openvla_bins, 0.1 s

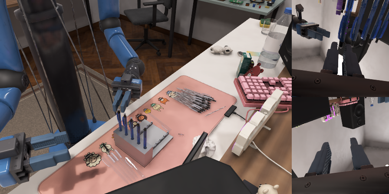R -182 108 475, 94 -21 26, -33 -61 72, 40. L -81 29 663, -18 63 -76, 98 12 -14, 14. Base. Camera 1375, 1 -77 -64

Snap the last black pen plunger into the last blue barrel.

128 128 128 128 128 128 109 128 126 126 128 128 128 38 128 128 128
